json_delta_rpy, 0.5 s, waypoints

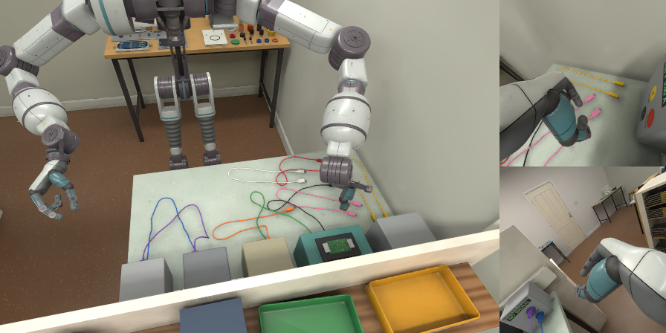R 607 -395 160, 74 51 -44, 57 -82 0, 12, tips 22 35 153, 23 80 155, 8 55 93. L 690 536 65, 26 9 -96, 72 -69 13, 12, tips 24 -35 133, 26 -81 136, 9 -55 93. Base. Camera 1180 28 943, -63 17 -76, 21 98 4

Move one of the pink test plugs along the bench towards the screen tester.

{"right": {"position": {"x": 0.3, "y": 0.2, "z": 1.2}, "rotation": {"roll": 0.0, "pitch": -0.1, "yaw": 0.0}, "thumb": {"thumb_x": -0.1, "thumb_y": -0.7, "thumb_z": 0.7}, "index": {"index_x": 0.0, "index_y": 0.5, "index_z": 0.1}, "middle": {"middle_x": 0.0, "middle_y": 0.1, "middle_z": 0.1}}, "left": {"position": {"x": -24.6, "y": 61.8, "z": -40.5}, "rotation": {"roll": 2.3, "pitch": 8.6, "yaw": 16.6}, "thumb": {"thumb_x": 0.1, "thumb_y": 0.2, "thumb_z": 0.0}, "index": {"index_x": -0.2, "index_y": 0.0, "index_z": -0.1}, "middle": {"middle_x": 0.0, "middle_y": 0.0, "middle_z": 0.1}}, "base": {"forward": 0.0, "left": 0.1, "turn_left": 0.0}}
